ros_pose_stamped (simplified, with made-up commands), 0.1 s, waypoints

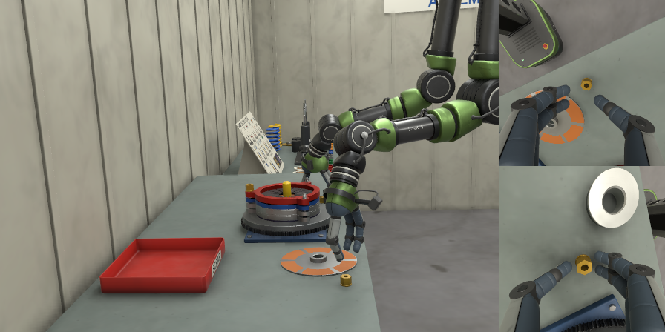R 489 -239 18, -11 5 -99, -92 38 12, 32, tips 0 -23 144, 12 26 146, -12 27 146. L 428 421 79, -4 -8 -100, 51 86 -9, 35, tips 0 27 145, 12 -25 147, -12 -25 146. Base. Camera 462 1613 519, 13 -97 -20, -99 -12 -6
right_pose: {position: {x: 0.4891, y: -0.2388, z: 0.0178}, orientation: {x: 0.552, y: -0.831, z: -0.050, w: 0.032}}
right_gripper: {position: 0.0323}
right_thumb: {thumb_x: 0.0000, thumb_y: -0.0230, thumb_z: 0.1437}
right_index: {index_x: 0.0115, index_y: 0.0264, index_z: 0.1461}
right_middle: {middle_x: -0.0115, middle_y: 0.0265, middle_z: 0.1464}
left_pose: {position: {x: 0.4276, y: 0.4207, z: 0.0794}, orientation: {x: -0.264, y: -0.963, z: 0.042, w: 0.010}}
left_gripper: {position: 0.0348}
left_thumb: {thumb_x: 0.0000, thumb_y: 0.0265, thumb_z: 0.1453}
left_index: {index_x: 0.0115, index_y: -0.0254, index_z: 0.1469}
left_middle: {middle_x: -0.0115, middle_y: -0.0253, middle_z: 0.1463}
base: {forward: 0.0000, left: 0.0000, turn_left: 0.000}

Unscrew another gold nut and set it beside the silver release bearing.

right_pose: {position: {x: 0.4885, y: -0.2389, z: 0.0198}, orientation: {x: 0.552, y: -0.831, z: -0.052, w: 0.035}}
right_gripper: {position: 0.0441}
right_thumb: {thumb_x: 0.0000, thumb_y: -0.0365, thumb_z: 0.1457}
right_index: {index_x: 0.0115, index_y: 0.0253, index_z: 0.1461}
right_middle: {middle_x: -0.0115, middle_y: 0.0254, middle_z: 0.1463}
left_pose: {position: {x: 0.4284, y: 0.4209, z: 0.0790}, orientation: {x: -0.258, y: -0.965, z: 0.042, w: 0.011}}
left_gripper: {position: 0.0337}
left_thumb: {thumb_x: 0.0000, thumb_y: 0.0266, thumb_z: 0.1453}
left_index: {index_x: 0.0115, index_y: -0.0253, index_z: 0.1469}
left_middle: {middle_x: -0.0115, middle_y: -0.0251, middle_z: 0.1463}
base: {forward: -0.0001, left: 0.0000, turn_left: 0.001}
